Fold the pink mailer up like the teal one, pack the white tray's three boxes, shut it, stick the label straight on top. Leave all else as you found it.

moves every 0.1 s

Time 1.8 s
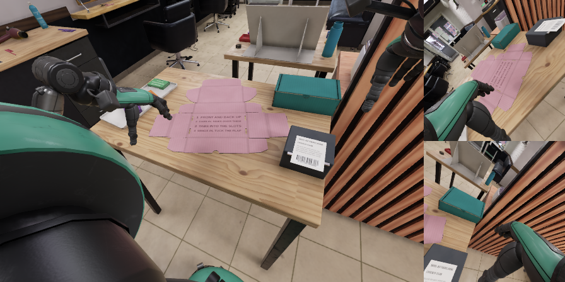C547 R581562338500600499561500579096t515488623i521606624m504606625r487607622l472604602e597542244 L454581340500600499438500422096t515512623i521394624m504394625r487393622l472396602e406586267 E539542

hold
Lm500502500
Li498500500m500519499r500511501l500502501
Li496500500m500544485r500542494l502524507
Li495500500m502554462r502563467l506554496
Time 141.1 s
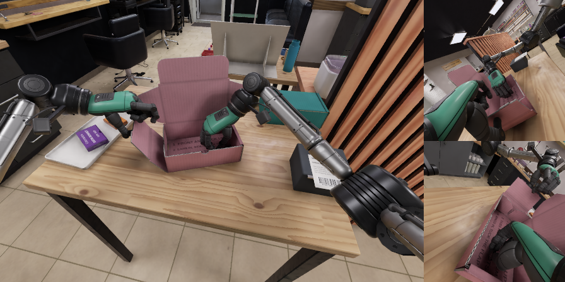C544 R505604351501600500402501478000t515541621i520553623m504557623r488561621l472563609e571572293 L456579344546588512415548478028t516483606i516423608m506456575r490460566l479461560e403578259 E494534

L463493493t499508510i499492510
L467484492t499509510i499493509
L467484489499500501500i500496506
L465491486
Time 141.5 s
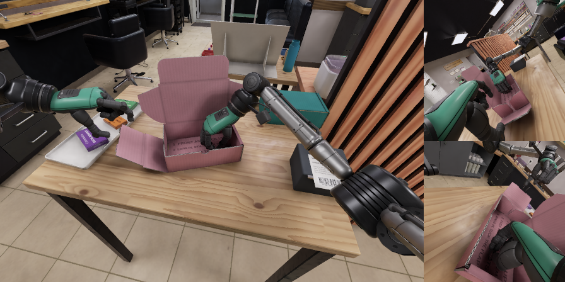C544 R505604351501600500402501478000t515541621i520553623m504557623r488561621l472563609e571572293 L442573339546588512415548477041t515492616i515415617m506456575r490460566l479461560e397575255 E494534

L470496487499500501500
L478499491
L488501496
hold
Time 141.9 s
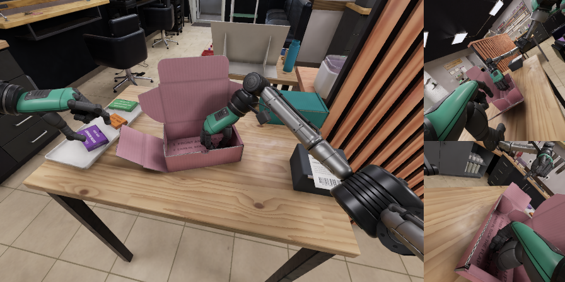C544 R505604351501600500402501478000t515541621i520553623m504557623r488561621l472563609e571572293 L432572334546588512415547477042t515492617i515415618m506456575r490460566l479461560e393574250 E494534

hold
hold
Lt500500501i500499501
Lt500504504i501494504m499499511r500500503l500500501
Lt503511506i503487506m498486534r499498527l501502514
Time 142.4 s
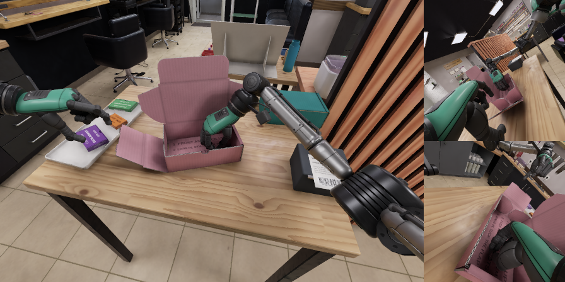C544 R505604351501600500402501478000t515541621i520553623m504557623r488561621l472563609e571572293 L432572334545588511415547477047t515495620i515410621m506456583r490461568l479462561e393574251 E494534

Lt500516505i505486505m498463546r497473551l499490538
Lt499514502i505490502m499443535r497441548l494458545
Lt499508500m500459515r499443526l492436525
Lt500504500i501496500m500477501r500468506l492448503
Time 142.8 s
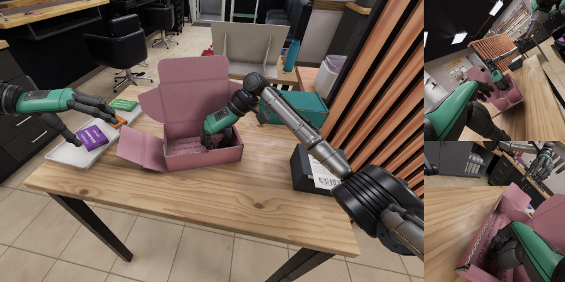C544 R505604351501600500402501478000t515541621i520553623m504557623r488561621l472563609e571572293 L432572334545588511415547477096t515511623i521397625m504402626r487404623l472411608e393574251 E494534

Lm500489499r500486498l499477495
Lr500491498l501494497
Ll501497498
Ll500497498
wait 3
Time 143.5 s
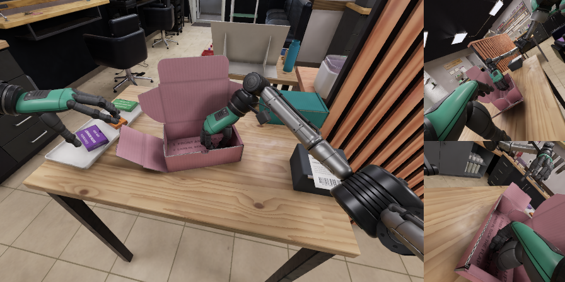C544 R505604351501600500402501478000t515541621i520553623m504557623r488561621l472563609e571572293 L432572334545588511415547477096t516512623i521396625m504394625r488393622l472399604e393574251 E494534

L491514500t499498501i500501500m500503500r500503500l500498499
L484527498t499495501i500503501l500501500
L484530498t500493502i500501500m500501500r500505500
L490525500t500487503i500502501m500501501r500505500l500502501
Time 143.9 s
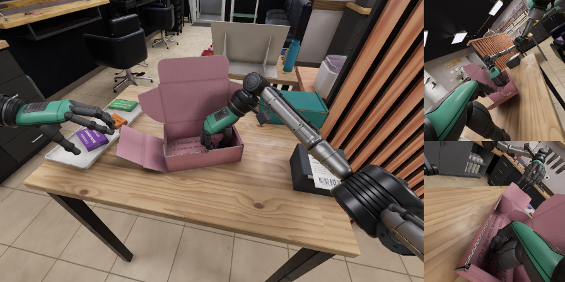C544 R505604351501600500402501478000t515541621i520553623m504557623r488561621l472563609e571572293 L428580333546588512415547477095t515508624i521400626m504396625r488397622l473400604e393575247 E494534

L495522502500500501500t500497500i500501499m500505500l500499500
L497522502t500498499m500505500r500505500l500504502
L499522502i500502499m500504500r500504500l500501501
L502520503t500497500i500504500m500505500r500505500l500503502
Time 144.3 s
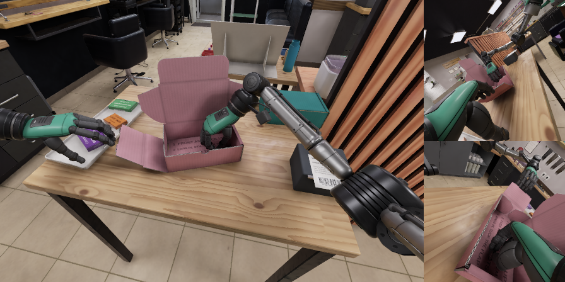C544 R505604351501600500402501478000t515541621i520553623m504557623r488561621l472563609e571572293 L426589333545588512415547478086t515502624i521402625m504401625r488403622l472402605e394578246 E494534

L512507505499500499500i500505500m500505500r500504500l500500501
L524494507500500498500t500495500i500505500m500505500r500505500l500503501e504502504
L535486510501500496500i500505500m500505500r500504500l500503501e506503506
L541488511501500495500t500497500i500505500m500505500r500505500l500503502
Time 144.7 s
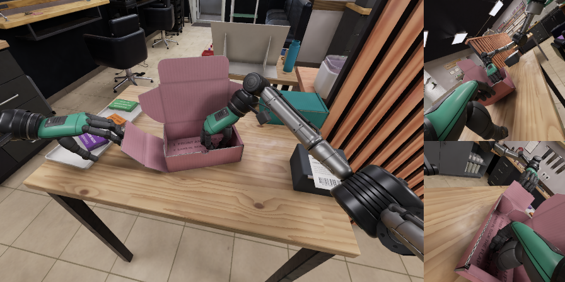C544 R505604352501600500402501478000t515541621i520553623m504557623r488561621l472563609e571572293 L435587335548587513416550478074t515497625i521409625m504407625r488409622l472405606e396579247 E494534

L545495512500500495500t500496500i500505500m500505500l500506503
L545501512500500496500t500496500i500505500m500505500r500505500l500508502
L540505511501500496500t500496500i500504500m500505500
L532506509501500497500t500496500i501505500m500505500r500505500l500506500
